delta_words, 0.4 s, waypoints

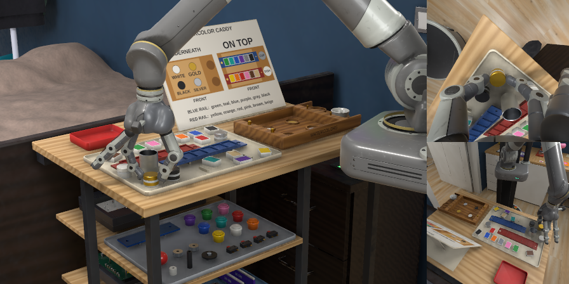R -153 602 1543, -3 100 1, -96 -3 29, 32, tips 0 -29 176, 30 125 157, 0 26 178, -30 125 157. Camera 639, 0 33 95, 100 1 0

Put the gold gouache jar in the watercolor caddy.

R right 6 up 35 away 8 close 15t500502499i500493506m500496499r500493506
